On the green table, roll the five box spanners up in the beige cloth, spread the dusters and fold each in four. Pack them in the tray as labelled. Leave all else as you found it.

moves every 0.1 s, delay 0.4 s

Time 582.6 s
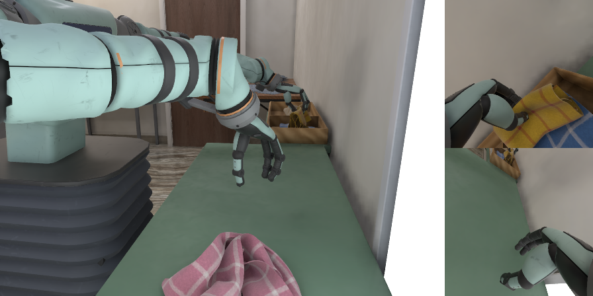C517 R511550381495600497580506560046t513510604i518569605m503569605e451501308 L563553531530595495406531515003t512466603i518450604m503449604e460499559

L507500498501500503500
L504499498
L500498499
hold
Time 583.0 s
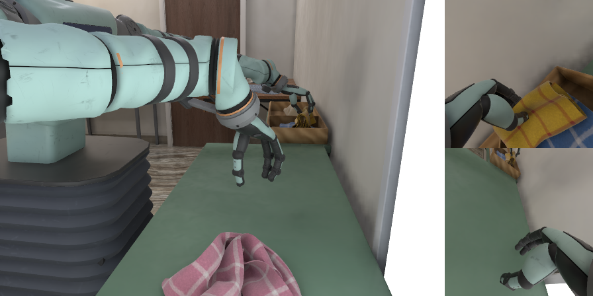C517 R511550381495600497580506560046t513510604i518569605m503569605e451501308 L567554531528596496405528516003t512466603i518450605m503449604e465501556

hold
hold
hold
hold
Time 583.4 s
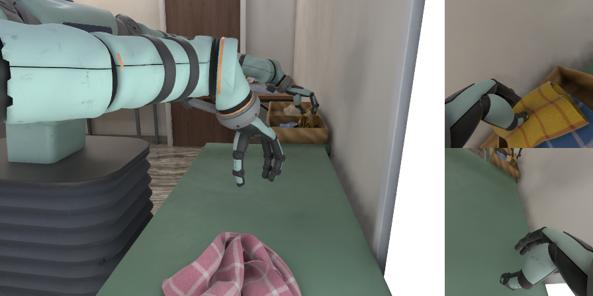C517 R511550381495600497580506560046t513510604i518569605m503569605e450501308 L569555530526597496405526516003t512466603i518450605m503449604e466501555

L499498498
hold
hold
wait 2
L499498500497500500500
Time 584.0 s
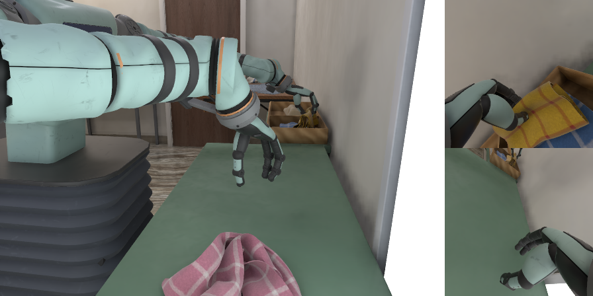C517 R511550381495600497580506560046t513510604i518569605m503569605e451501308 L569555530526597496405526516003t512466603i518450605m503449604e466501555

L500497500494501499500
L500496500494502499500
L500496501494502499500
L500496501494501498500
L500497500494501498500
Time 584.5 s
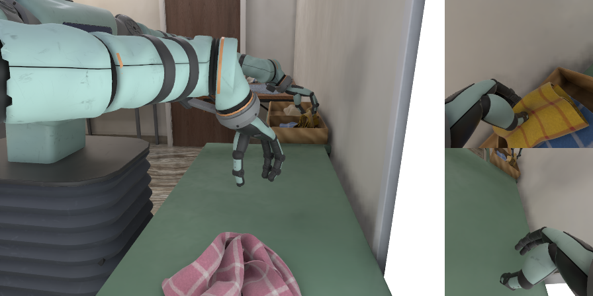C517 R511550381495600497580506560046t513510604i518569605m503569605e451501308 L569554530526596490405528515003t512466603i518450605m503449604e466501555

L500497500496501499500
hold
hold
hold
